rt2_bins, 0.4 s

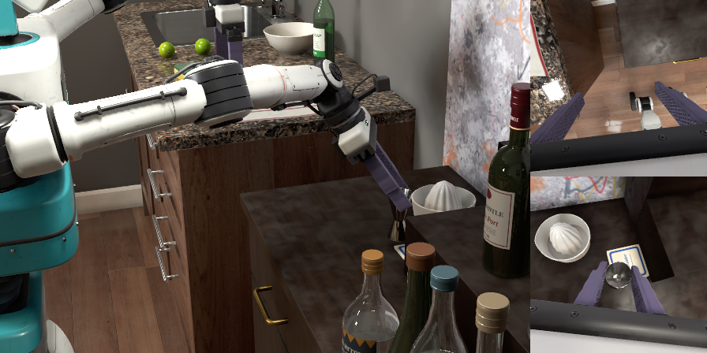R 703 -61 102, 52 -21 -83, -37 -93 0, 43. L 467 284 237, 0 0 -100, 0 -100 0, 128. Camera 171 -1310 745, 20 89 -41, 97 -24 -4

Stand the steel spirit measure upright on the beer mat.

0 153 103 122 128 128 128 190 128 128 128 128 128 128 0
